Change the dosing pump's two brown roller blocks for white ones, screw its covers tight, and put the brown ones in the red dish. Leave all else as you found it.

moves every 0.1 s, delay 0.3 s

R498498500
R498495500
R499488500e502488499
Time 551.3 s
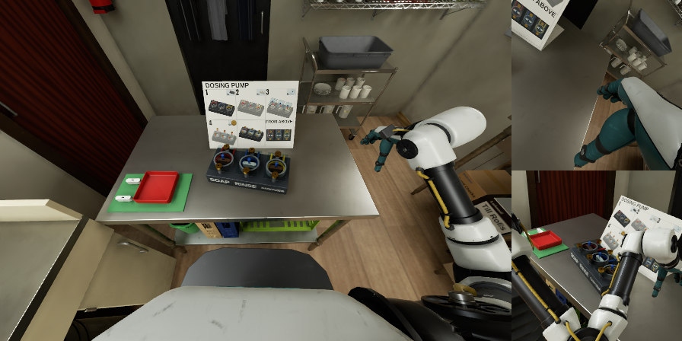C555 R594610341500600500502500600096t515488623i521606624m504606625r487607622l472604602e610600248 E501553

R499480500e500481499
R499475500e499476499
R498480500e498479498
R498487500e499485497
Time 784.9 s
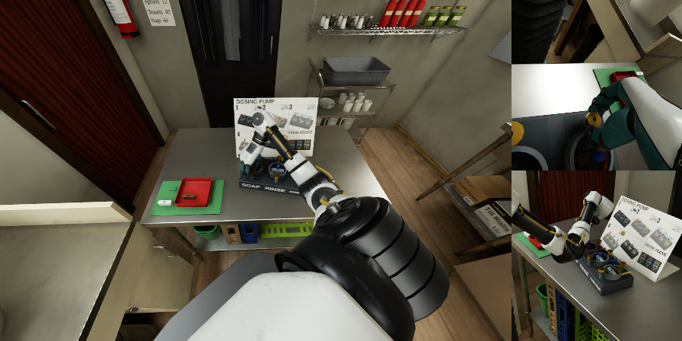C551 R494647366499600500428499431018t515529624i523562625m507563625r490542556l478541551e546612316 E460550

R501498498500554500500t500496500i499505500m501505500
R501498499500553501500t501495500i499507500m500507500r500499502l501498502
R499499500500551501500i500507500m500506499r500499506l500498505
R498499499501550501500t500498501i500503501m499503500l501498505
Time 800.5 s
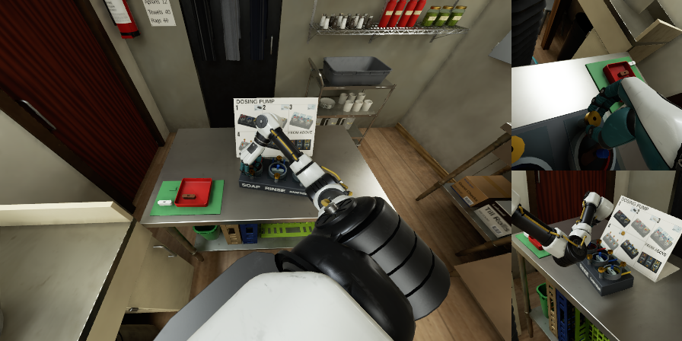C551 R494647366499600500423499436017t515530624i524563625m506562625r490543556l478542551e548612316 E460550

Rt502516495i498492497m500493497
R500498498t501501500i500499500m501499500
R500498498500510499500t501498500i500502500m501502500
R501499499500530499500t501496500i500504500m501504500
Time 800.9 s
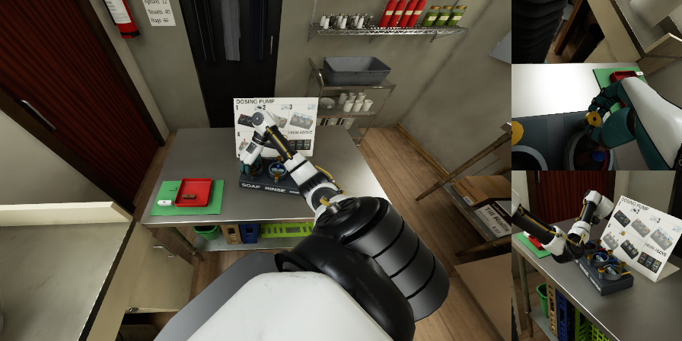C551 R494647366499600500428499430017t515530624i524562625m505561625r490543556l478542551e545612316 E460550

R502499499500546500500t501494500i500508500m500509500r500499502l500499501
R502498499501553500500t500495500i500507500m500509500r500498504l500498503
R500498499501552501500t500498500i500504500m500505500r500496505l501498506
R498498499501550501500t499500500r500498506l501499503
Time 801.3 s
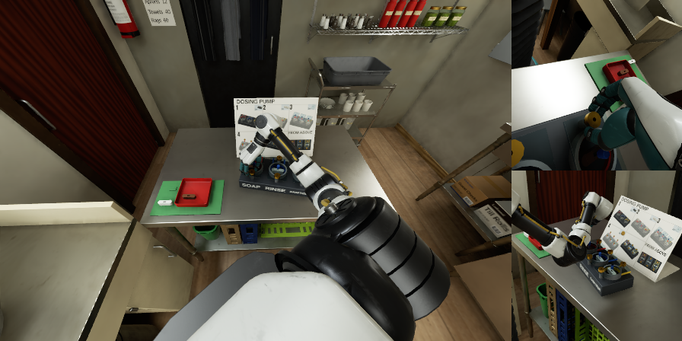C551 R494647366500600500413500451024t515526624i524565625m506564625r490543556l478542551e551612315 E460550

R497498499501549501500
R497498499501549501500r500501503l500500502
R497498499501550501500t500501500r500500502l500500502
R498497500501551501500r500500502
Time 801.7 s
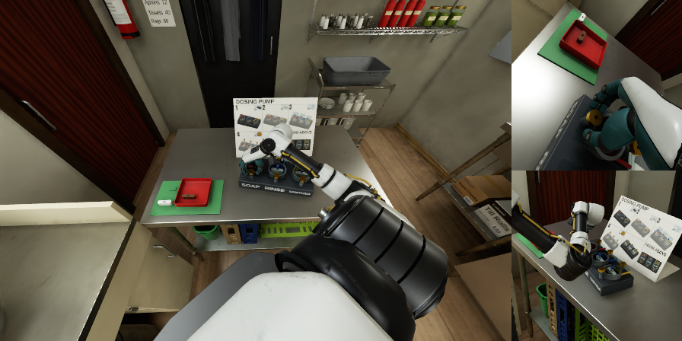C551 R494647366501600500402501521033t515522625i524571625m506571625r490540562l479540556e570609306 E460550

R499497500501552500500r500500502l500500502
R499497500501553500500
R498498500501553500500
R498498500501553499500l501499501
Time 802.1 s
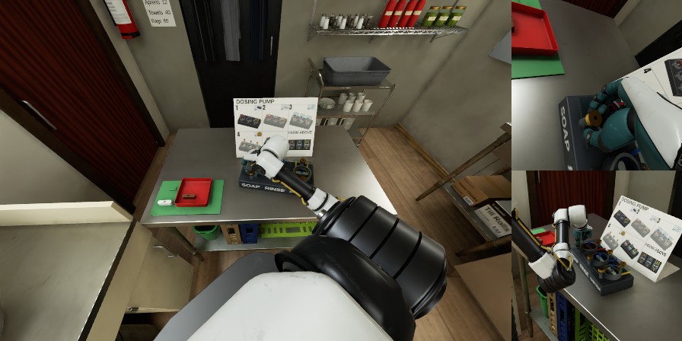C551 R494647366499600499439500579032t515523625i524571625m506571625r490540565l478540558e565621294 E460550

R499498499500553499500
R499497499500553499500
R500497500501548499500
R499497500502530499500
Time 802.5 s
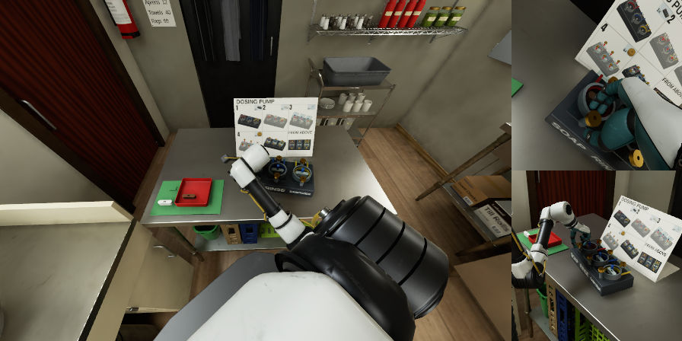C551 R494647366499600499508501600032t515523625i524571625m506571625r490540566l479539559e536634283 E460550

hold
hold
hold
hold
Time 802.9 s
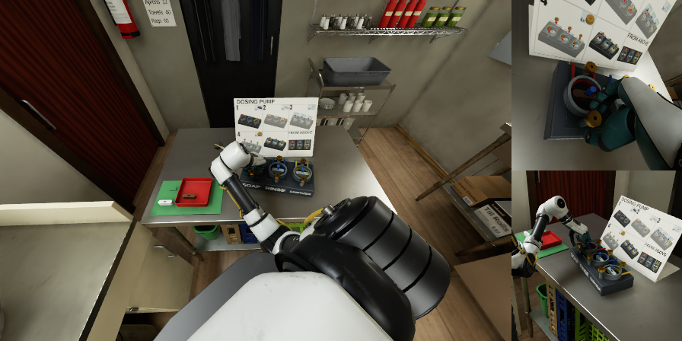C551 R494647366499600500558500581032t515523625i524571625m506571625r490540566l479539560e517633283 E460550

Rt500502500i500499500m500499500
Rt500506500i500490500m500490500
hold
Rt500505500i500494500m500495500
R500498499t500505500i499499500m500501500
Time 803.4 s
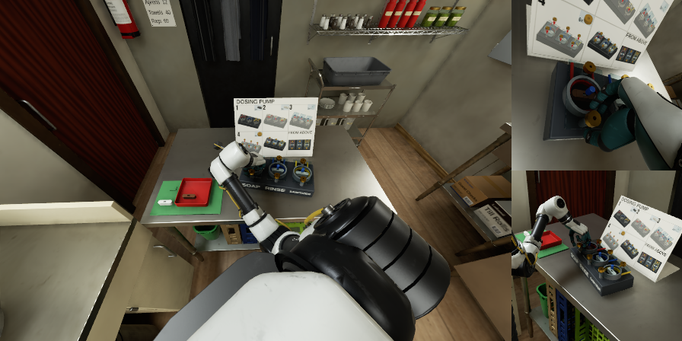C551 R494647366500600501558500581032t515524625i524570625m506570625r490540566l479539560e516633283 E460550

Rt500507498i499496499m500496498
Rt501518494i498490497m500490496r500500497l500500498
Rt502524491i498486495m499486494l500500497
Rt502519494i498489496m499489496l501500497
R500498499500488500500i498489497m499489496r500500497l501500497
